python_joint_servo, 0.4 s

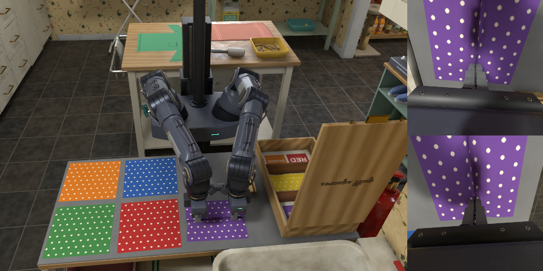R joints -12 75 5 30 -24 81 -70, 674 -68 13, 0 0 -100, 100 -1 0, 2. L joints -13 77 7 27 -26 82 -72, 675 56 13, 0 0 -100, -100 2 0, 2. Torso joints 490. Base. Camera 1397 -143 946, -78 10 -62, 11 99 2
right.servo_j([-0.210, 1.309, 0.087, 0.523, -0.426, 1.409, -1.230])
right.gripper.move(0.002)
left.servo_j([-0.222, 1.340, 0.116, 0.473, -0.452, 1.433, -1.249])
left.gripper.move(0.002)
torso.move(0.490)
base.move(0.000, 0.000, 0.000)

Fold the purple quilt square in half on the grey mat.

right.servo_j([-0.219, 1.271, 0.087, 0.544, -0.424, 1.429, -1.225])
right.gripper.move(0.000)
left.servo_j([-0.232, 1.303, 0.116, 0.496, -0.449, 1.452, -1.243])
left.gripper.move(0.000)
